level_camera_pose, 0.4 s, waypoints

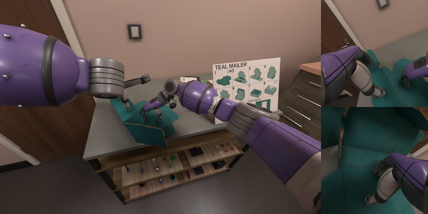R -49 455 439, -1 100 0, -100 -1 9, 62, tips 15 8 124, 21 85 125, 4 86 125, -13 86 122. L -142 273 366, 2 96 27, 48 23 -85, 68, tips 16 -7 124, 21 -90 125, 4 -90 126, -12 -92 122. Base. Head -14 40. Camera 1312, 0 64 77, 100 0 0
R488614360499600500400499509062t500500500i500500500m500500500r500500500 L465568342502596527548523415068t500500500i500500500m500500500r500500500 B500500500 E500500

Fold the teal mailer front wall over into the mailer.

R488616360497600500400497508048t495507501m499500500 L468576345510598514564505423072t501504500
